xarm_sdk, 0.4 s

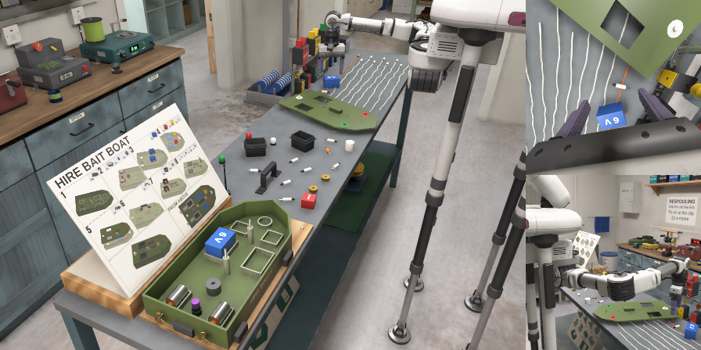R 673 -296 104, -1 1 -100, 88 48 -1, 86. Base. Camera 81 1513 790, 39 -74 -55, -89 -45 -2
arm.set_servo_cartesian([672.6, -296.3, 104.4, -179.5, -0.6, 118.5])
arm.set_gripper_position(662)
base.move(0.0, 0.0, 0.0)

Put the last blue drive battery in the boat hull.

arm.set_servo_cartesian([687.7, -375.3, 101.0, -179.6, -0.1, 120.7])
